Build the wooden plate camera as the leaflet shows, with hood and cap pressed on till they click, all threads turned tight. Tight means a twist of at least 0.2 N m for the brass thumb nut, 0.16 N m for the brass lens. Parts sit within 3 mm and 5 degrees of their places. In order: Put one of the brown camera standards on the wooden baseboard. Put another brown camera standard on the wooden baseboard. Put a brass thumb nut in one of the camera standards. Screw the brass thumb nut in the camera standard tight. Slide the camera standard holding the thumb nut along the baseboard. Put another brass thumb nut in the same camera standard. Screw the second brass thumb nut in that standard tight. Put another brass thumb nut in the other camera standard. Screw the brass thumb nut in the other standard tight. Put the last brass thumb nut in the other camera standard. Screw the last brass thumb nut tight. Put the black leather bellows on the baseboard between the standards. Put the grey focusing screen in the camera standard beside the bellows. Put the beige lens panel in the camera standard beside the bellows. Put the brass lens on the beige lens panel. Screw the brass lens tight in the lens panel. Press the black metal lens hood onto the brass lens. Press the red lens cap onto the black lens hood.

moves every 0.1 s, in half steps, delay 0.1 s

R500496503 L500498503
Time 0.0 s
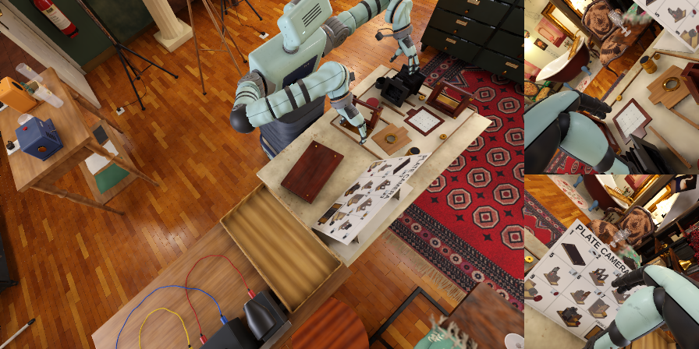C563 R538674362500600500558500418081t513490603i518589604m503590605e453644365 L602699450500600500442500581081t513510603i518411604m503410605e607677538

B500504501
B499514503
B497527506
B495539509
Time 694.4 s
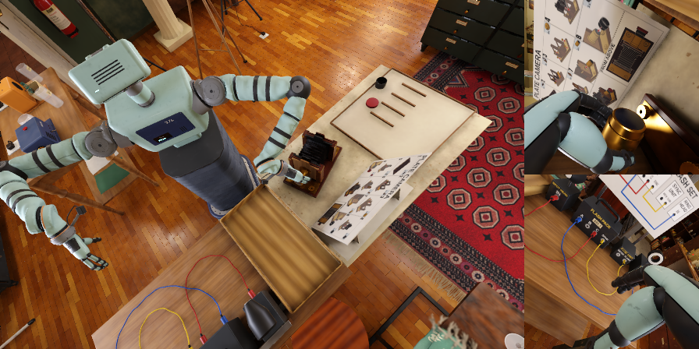C563 R320678269500600500551500414081t513490603i518589604m503590605e247636331 L492732348524591535414503551037t513486605i519436605m505436605e496659403

L511500496536500565500t500489498i500506499m500506499
L511502496538500566500t500492499i500504499m500505499
L508502496538500566500t500493499m500503499
L507502498539500564500t500491499m500504499
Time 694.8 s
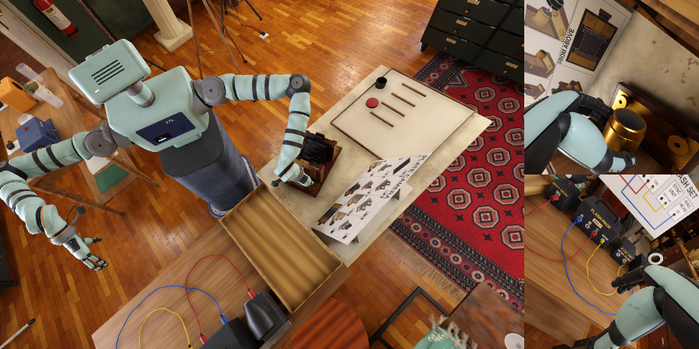C563 R320678269500600500551500414081t513490603i518589604m503590605e247636331 L493732348483579559425451544039t513488604i520436605m505436605e496657400

L505504496538500563500t500487498i499505499m500506499
L504506498536500562500t500481497i499509499m500509498
L503504500534500558500t500480496
L503504500530500550500
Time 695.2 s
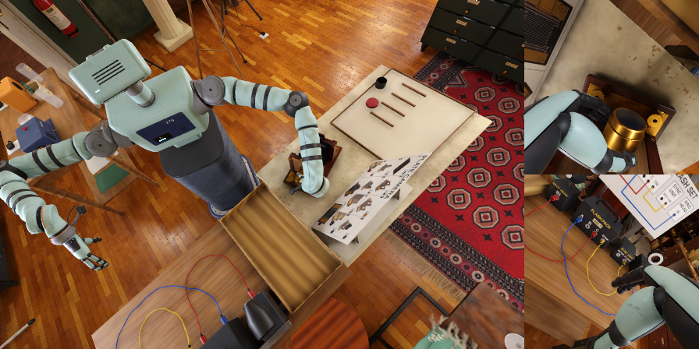C563 R320678269500600500551500414081t513490603i518589604m503590605e247635331 L493733348455547576455415527039t513488604i520436605m505436605e492664387

L500502500517502528500t500482497
L499498502504502508500t500484497m500508498
Lt500486498i499508499
Lt500487498i499507499m500506499
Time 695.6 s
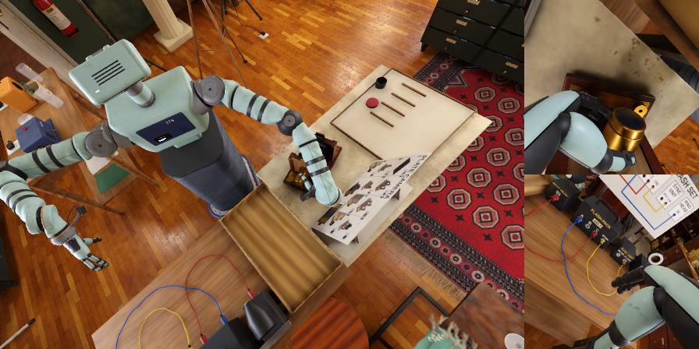C563 R320678269500600500551500414081t513490603i518589604m503590605e247635331 L493733347446519582483402511038t513487605i520436605m506436605e487671376

L499496502498500496500t500491499i499505499m500505499
L499494502488500479500t500497500i500502500m500502500
L498490503477498460500t500501500i500499500m500500499
L496488505464498441500m500499500
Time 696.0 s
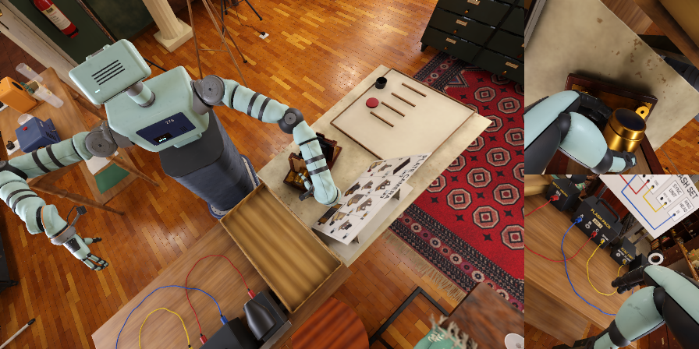C563 R320678269500600500551500414081t513490603i518589604m503590605e247635331 L493733347447525581476404514039t513488605i520436605m506436606e489669379

L495486506454500428500t500501500i500498500m500498500
L491486508452500424500t501501500i500497500m500497500
L488490509452500424500t500504500i500494500m500494500
L490492507452500424500e506490539
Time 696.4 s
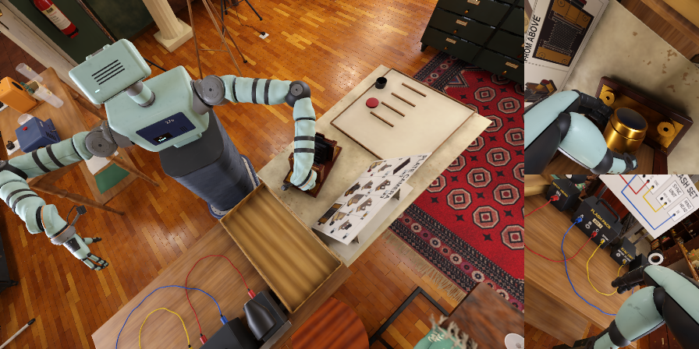C563 R320678269500600500551500414081t513490603i518589604m503590605e247635331 L493732348472570566433437539044t513490605i520434606m506434605e496657397

L488494506454500425500t500502500
L488496506456500429500
L491498506461502438500
L493498502478502463500
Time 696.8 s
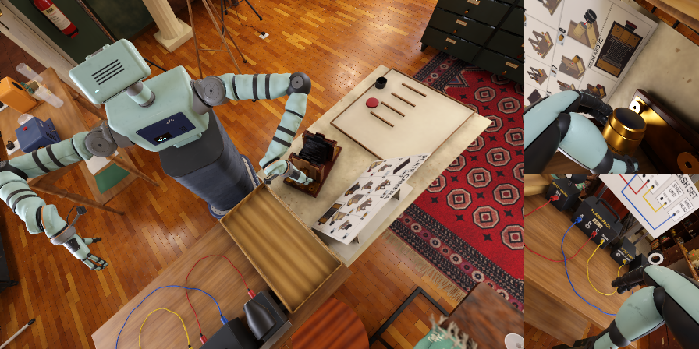C563 R320678269500600500551500414081t513490603i518589604m503590605e247636331 L492732348520591537414498551052t513493605i520429606m506429605e496657403

hold
hold
L500498503501500498500
hold
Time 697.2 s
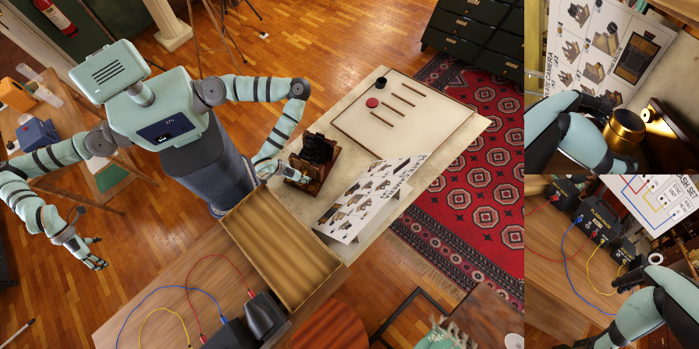C563 R320678269500600500551500414081t513490603i518589604m503590605e247636331 L492732348534590527415517551051t513493605i520429606m506429605e496661402

hold
Lt500497500i500502500m500503500
Lt500495500i500504500m500505500
Li500505500m500505500
Lt500496500i500505500m500505500
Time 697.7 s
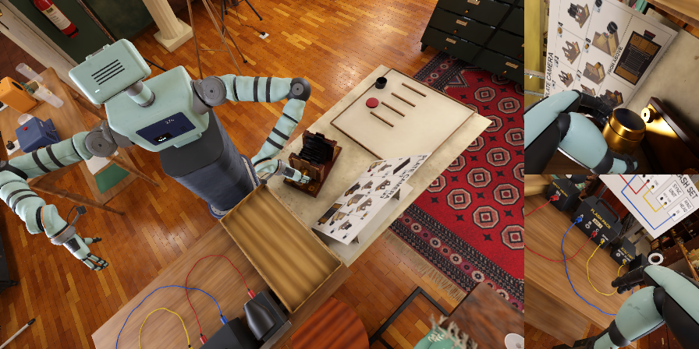C563 R320678269500600500551500414081t513490603i518589604m503590605e247635331 L492732348535589528416517551047t513491605i520430606m506431605e496661401

Lt500501500i500505500m500504500
Lt500490499m500504499
Lt502474494i499510498m499511496
Lt503460487i498517496m499517494
L502496501500500503500t503465489i498515497m499515495
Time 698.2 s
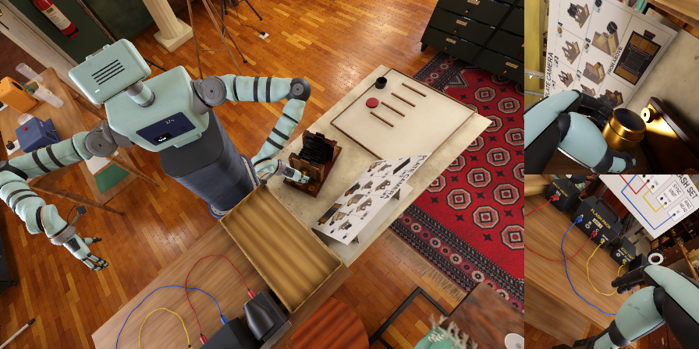C563 R320678269500600500551500414081t513490603i518589604m503590605e247636331 L492732348535589528416517551039t513487605i520436605m506436605e496661401

L503496500511500516500t502468490i499515496m500516495
L506496499522500531500t502474494i499512498m500513497
L508498499530498547500t501481496i499509498m500510498
L510498497536500559500t500486497i499506499m499507499
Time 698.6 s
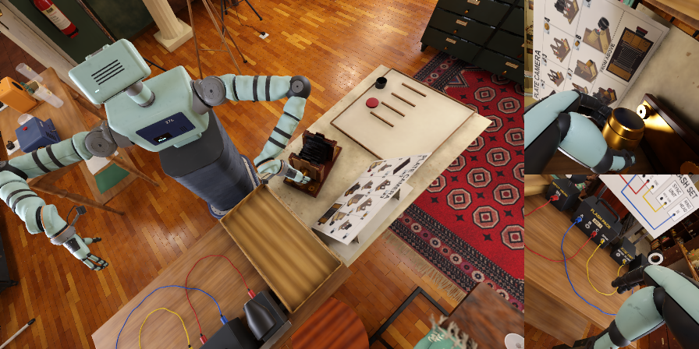C563 R320678269500600500551500414081t513490603i518589604m503590605e247636331 L492732348527590533414507551037t513486605i520436605m506436605e496658402

L511500496536500565500t499489498i500504499m499506499
L509500494536500565500t499492499i500503500m500504499
L508502496538500566500
L508502496538500566500t500488499i499504500m500505499
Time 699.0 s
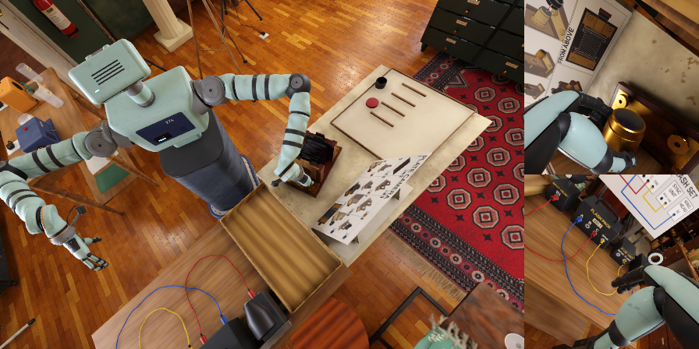C563 R320678269500600500551500414081t513490603i518589604m503590605e247636331 L493732348484579559425451544039t513488604i520436605m505436605e496656400

L507504498538500563500t500484497i499506499m500507498
L505506496538500563500t500483497i499507499m499508498
L504506498536502559500
L503504500530502550500
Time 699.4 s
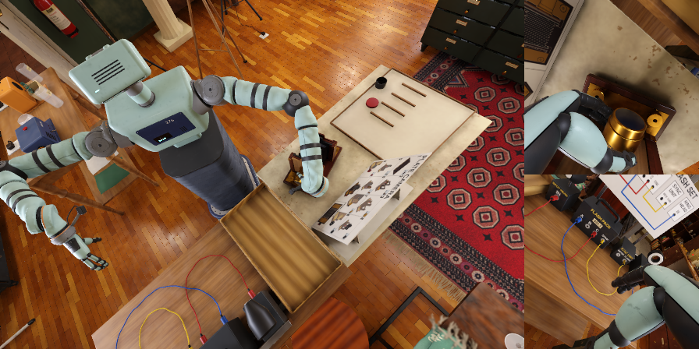C563 R320678269500600500551500414081t513490603i518589604m503590605e247635331 L493733348452542577460411524039t513487605i520436605m506436605e492664387

L502500501517500528500t500485498m500507499
L500498500506500509500
hold
Lt500487498i500506499
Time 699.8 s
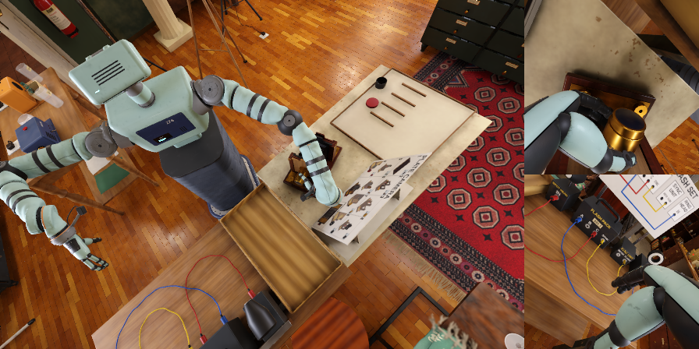C563 R320678269500600500551500414081t513490603i518589604m503590605e247635331 L493733347445519581483402511039t513487605i520436606m505436605e487671376

L500496503498502496500t500491499i500504499m500505499
L500494503488500479500t500497500i500502500m500502500
L499490502476500459500t500501500i499500500m500499500
L496488505464500441500t500501500i500499500
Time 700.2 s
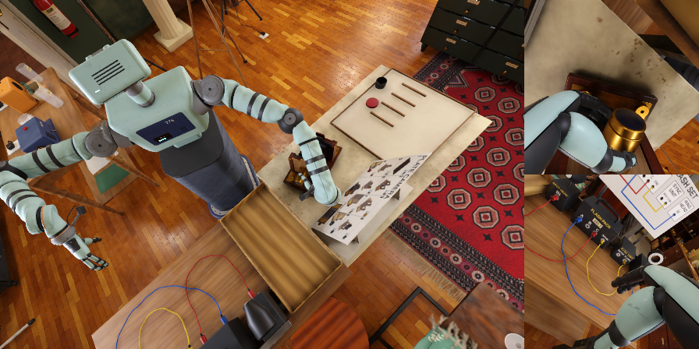C563 R320678269500600500551500414081t513490603i518589604m503590605e247635331 L493733347447525581476404514040t513488605i520436605m506436606e489669379

L494486508456500429500t500501500i500498500m500498500
L492486507450500423500t500502500i500497500m500497500
L490488507450500423500t500504500i500494500m500494500
L488492509452500424500
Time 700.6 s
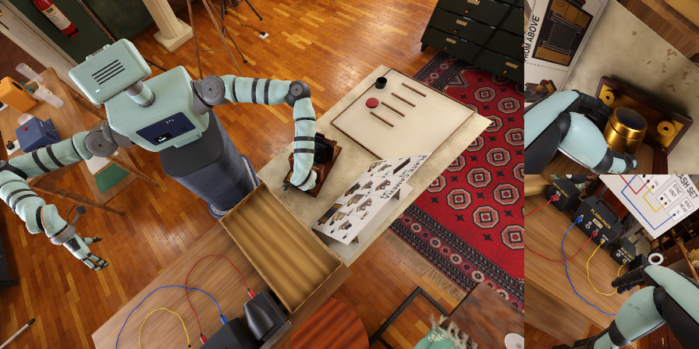C563 R320678269500600500551500414081t513490603i518589604m503590605e247635331 L493732348468564569438430536043t513490605i520434606m506434606e495656397

L490496507454500425500t500502500
L488496506456500429500
L489496504461500438500t500499500
L495498504478500463500
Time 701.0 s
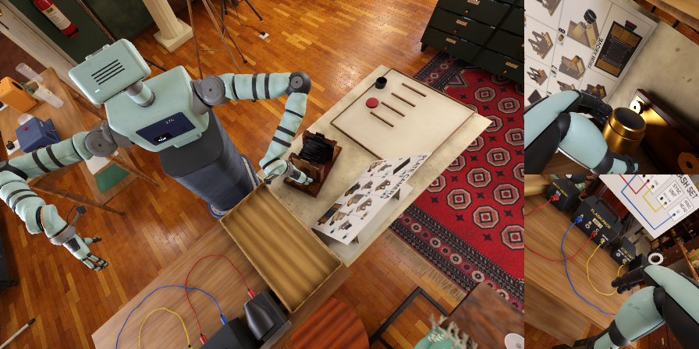C563 R320678269500600500551500414081t513490603i518589604m503590605e247636331 L492732348520591537414498551052t513493605i520429605m506429606e496656402

L499498502492500487500
hold
hold
hold
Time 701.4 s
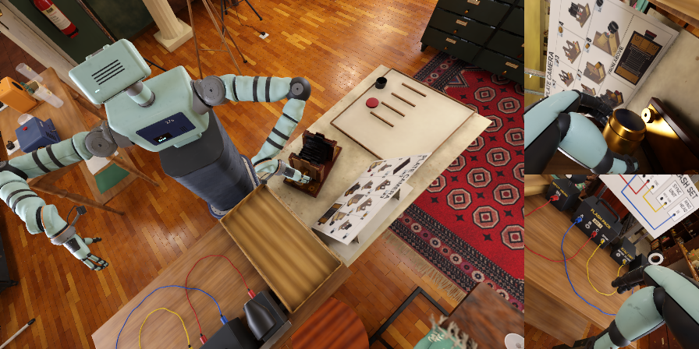C563 R320678269500600500551500414081t513490603i518589604m503590605e247636331 L492732348535590528415517550051t513493605i520429605m506429606e496659400

hold
Lt500496500i500504500m500505500
hold
Li500505500m500505500
Lt500496500i500505500m500505500
Lt500500499i500501500m500501500
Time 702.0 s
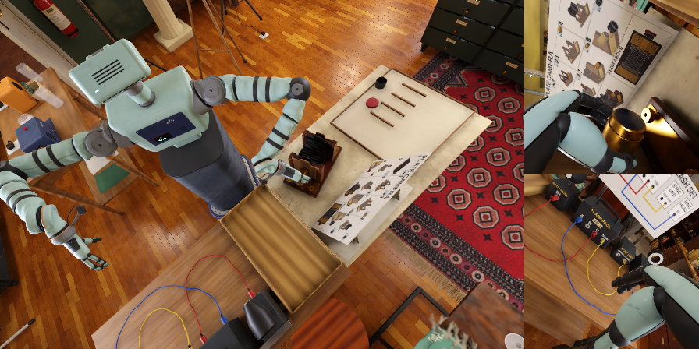C563 R320678269500600500551500414081t513490603i518589604m503590605e247635331 L492732348535590528415517550044t513490605i520433605m506433606e496659400

Lt500490498i499504499m500505498
Lt501475494i499511498m499511496
Lt503463488i498517496m499517494
L502498501506500509500t503467490i499515497m499515495
L504498501515500524500t503469491i499515497m500516495
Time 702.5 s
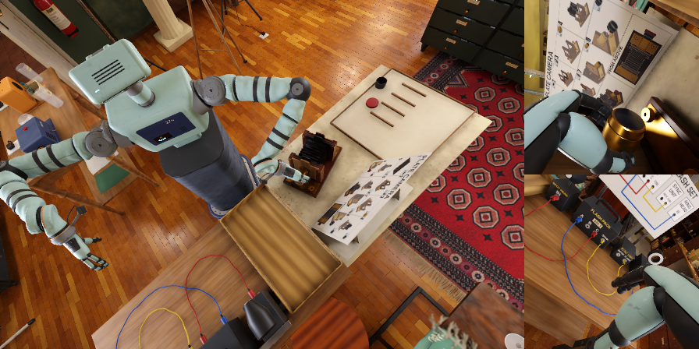C563 R320678269500600500551500414081t513490603i518589604m503590605e247636331 L492732348535590528415517550038t513487604i520436605m505436605e496659400

L507498498526500539500t502473493i499513497m500514496
L510498497534500555500t501479496i499510499m500511498
L510498497536500562500t501484497i499507499m500508498
L509500494536500565500t500488498i500505499m500506499
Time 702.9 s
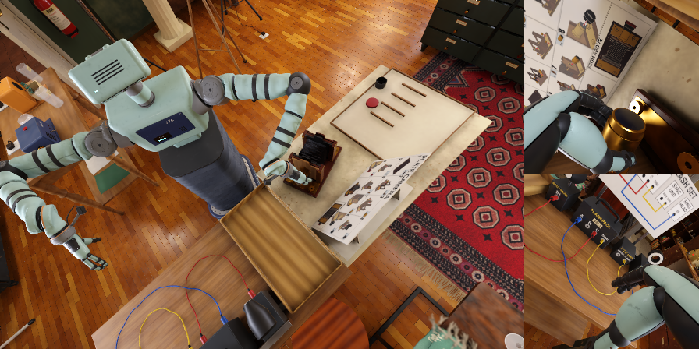C563 R320678269500600500551500414081t513490603i518589604m503590605e247636331 L492732348509589544415484550038t513487604i520437605m505437605e496655402

L509500494538500566500t500491499i500503499m500505499
L508502496538500566500t500492500i500502500m500503500
L507502498538500563500t500490499i500503500m499504499
L505504496538502563500t500485498i499505500m499506499
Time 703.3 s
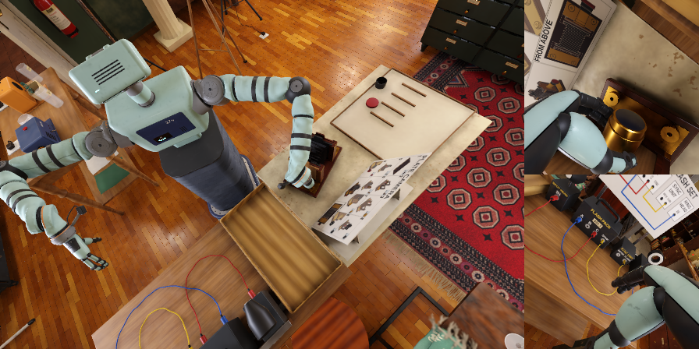C563 R320678269500600500551500414081t513490603i518589604m503590605e247635331 L493732348469567567436433538039t513488605i520436605m506436605e495657396

L504506498536502562500t500484497i499507499m499508498
L503506500534500555500m500508498
L503502500523500540500t500486498
L500498500510502517500m500507498
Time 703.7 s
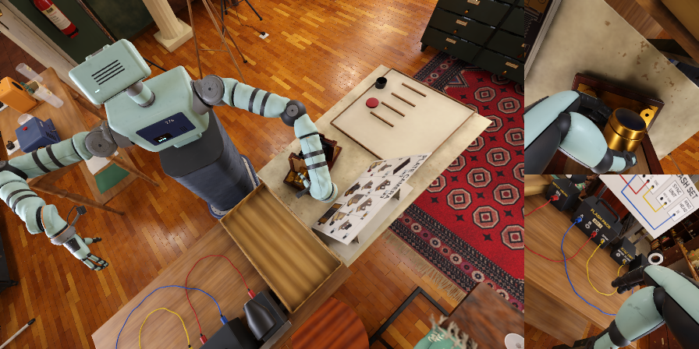C563 R320678269500600500551500414081t513490603i518589604m503590605e247635331 L493733348448532580470406518039t514487605i520436605m505436605e489667379

Lt499487498i500506499
Lt499488498
hold
L500496500496500489500t499494499i499503499m500504499
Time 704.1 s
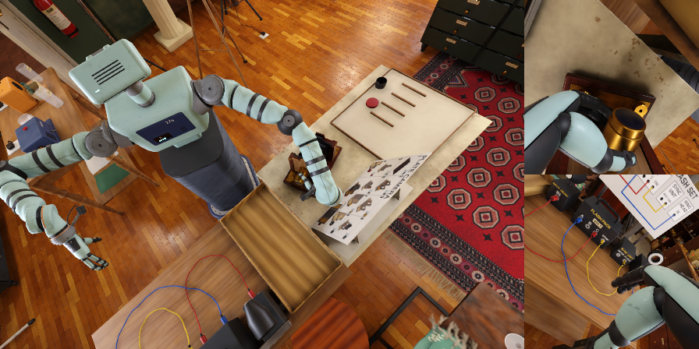C563 R320678269500600500551500414081t513490603i518589604m503590605e247635331 L493733347446519582483402511039t514487605i520435605m506436605e487670376

L499492502483500470500t501500500i499500500m500501500
L499488504470498450500t500501500i500499500m500499500
L495486506458498433500t501501500i500498500m500498500e538446589
L492486507452500424500t500501500i500497500m500497500e528450586
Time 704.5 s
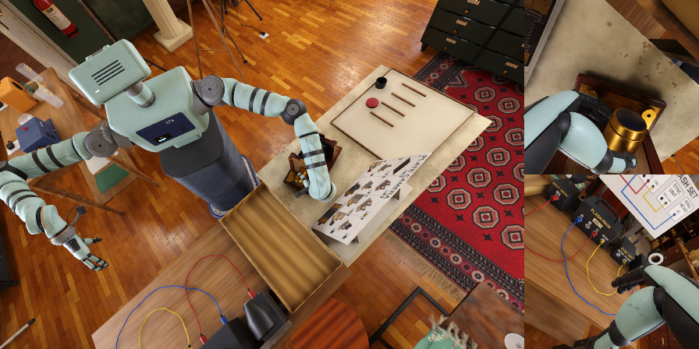C563 R320678269500600500551500414081t513490603i518589604m503590605e247635331 L493733347452539578462410522041t513489605i520435605m506435605e492663385

L491488508452500421500t501502500i500497500m500497500
L490490507452500424500t500504500i500495500m500495500
L488492506452500424500t500503500
L488496506455500426500t499501500
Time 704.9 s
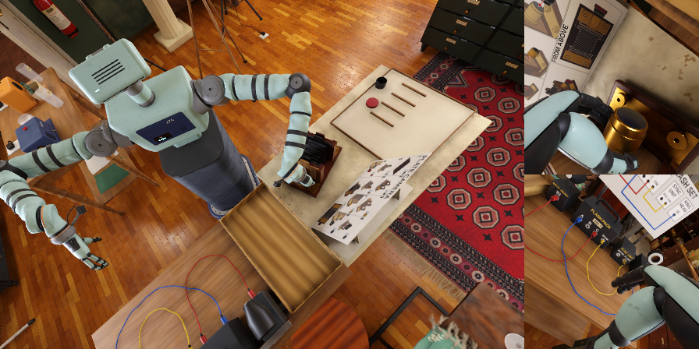C563 R320678269500600500551500414081t513490603i518589604m503590605e247635331 L493732348490582556422459546047t514492605i520431605m506432605e496654401

L490498507458500433500
L492498504469502452500
L496498502485502476500
hold
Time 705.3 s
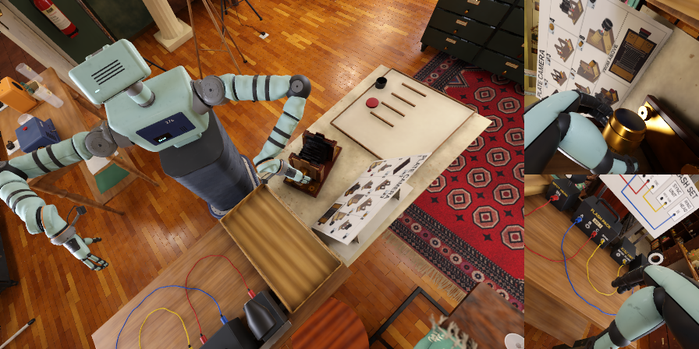C563 R320678269500600500551500414081t513490603i518589604m503590605e247636331 L492732348532590529415514551051t513493605i520429605m506429605e496658401

hold
hold
hold
Lt500497500i500503500m500503500
Lt500495500i500505500m500505500
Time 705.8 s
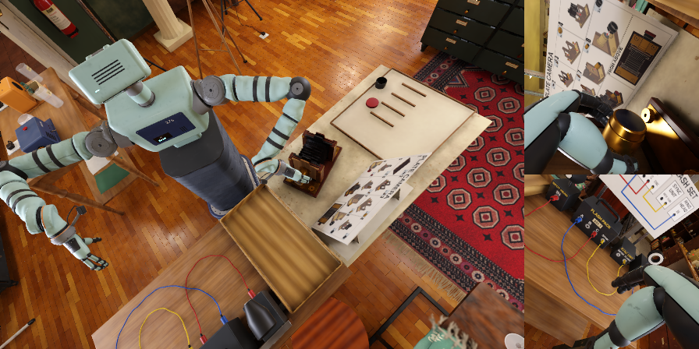C563 R320678269500600500551500414081t513490603i518589604m503590605e247636331 L492732348535590527416517551051t513493605i520429605m506429605e496659400

Lt500495500i500505500m500505500
Lt499500500i500505500m500505500
Lt500496500i500502500m500502500
Lt501482497i499507499m500507498
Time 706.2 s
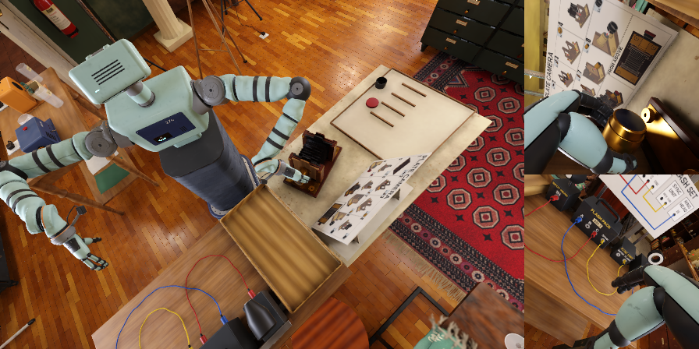C563 R320678269500600500551500414081t513490603i518589604m503590605e247636331 L492732348535590528416517551043t513490605i520435605m506435605e496659400

Lt503467491i499514497m499514495
Lt504460486i498517496m499517494
L502496501502500501500t503466489i499515497m499514495
L503496500511498516500t502468491m500515496
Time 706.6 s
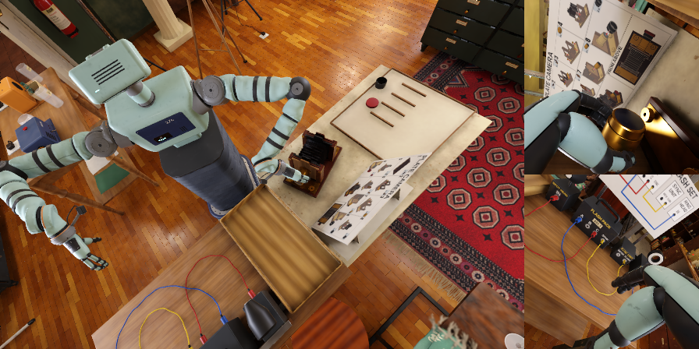C563 R320678269500600500551500414081t513490603i518589604m503590605e247636331 L492732348535590528416517551037t513486604i519437605m505437605e496659400

L506496499520498533500t501475494i499512498m500512497
L510498497530500547500t500481496i499509499m500509498
L510498497536500559500t500486497i499506499m500507498
L511498496536500565500t500489498i500504499m500505499
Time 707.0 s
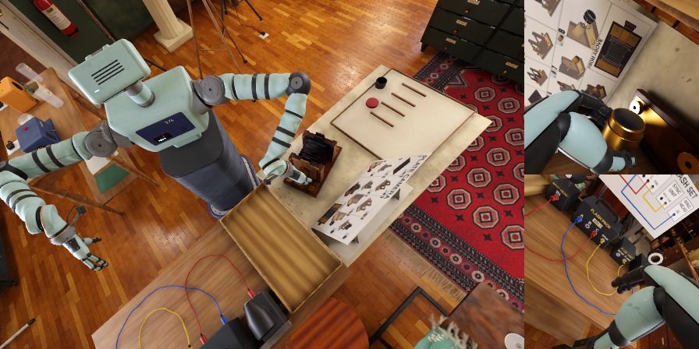C563 R320678269500600500551500414081t513490603i518589604m503590605e247636331 L492732348510589544415484550038t513487605i520437605m506436605e496655401

L511500496536500565500t500492499i500503499m500504499
L509502494536500565500i500503500
L508502496538500563500t499487499i499505500m499506499
L507504498539500564500t500481497i499508499m499508498
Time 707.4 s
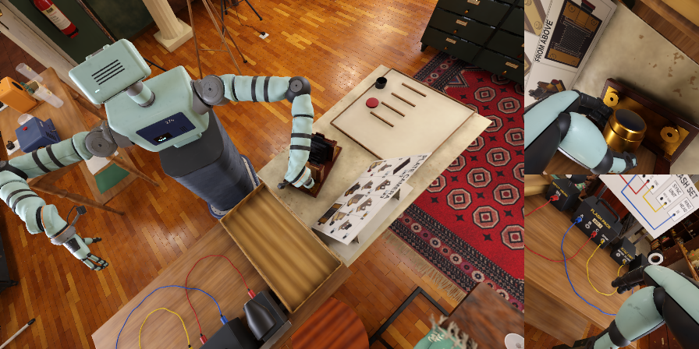C563 R320678269500600500551500414081t513490603i518589604m503590605e247636331 L493732348470568567436434538040t513489604i520436605m506436605e496655397

L505504496538502563500t500479496i499509498m499509498
L505504496534502558500t500481496
L503504500530500550500t500483497i499508499m500508498
L503502500517500530500t499485497i499507499m500507498
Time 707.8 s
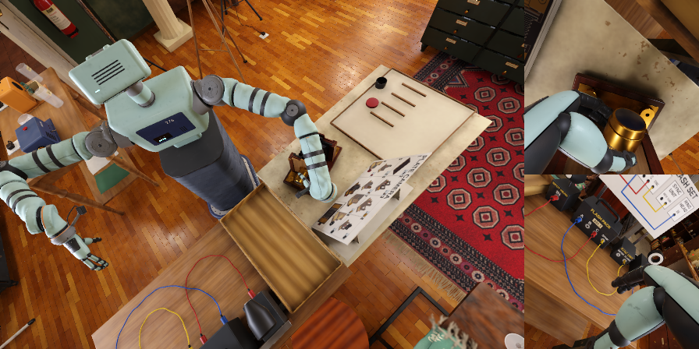C563 R320678269500600500551500414081t513490603i518589604m503590605e247635331 L493733348447528580474405516038t513487605i520436605m505436605e490665382

hold
Lt499486498m500506499
Lt499487498i500506499
L502496501498500496500t499490499i500505499m500505499
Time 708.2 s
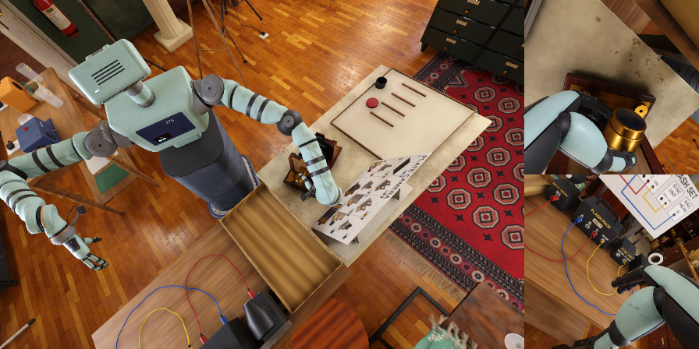C563 R320678269500600500551500414081t513490603i518589604m503590605e247635331 L493733347445519582483402511039t513487605i520436605m505436605e487670375

L499494502490500480500t500497500i500502500m500502500
L498490503477500460500t500501500i499500500m500499500
L498488506464500441500i500498500
L495486506454500428500t500501500i500498500m500498500
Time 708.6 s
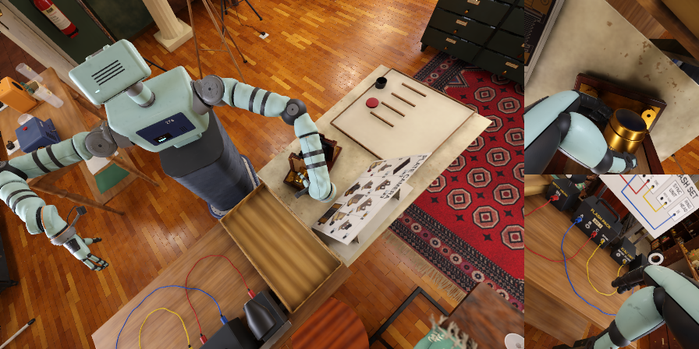C563 R320678269500600500551500414081t513490603i518589604m503590605e247635331 L493733347452540578462410522042t513490605i520435605m506435606e491664382

L492486507452500424500t500501500i500497500m500497500
L490488507452500424500t500504500i500495500m500494500
L488492506452500424500t500503500i500495500
L488494506452500424500t500502500
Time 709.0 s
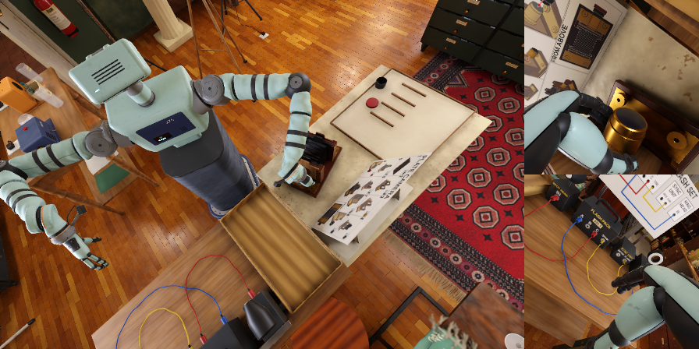C563 R320678269500600500551500414081t513490603i518589604m503590605e247635331 L493732348489582556422458546048t513492605i520431605m506431606e496653399

L490496507456500429500
L490498507461500438500t500499500
L494498505478502463500
L499498502492502487500
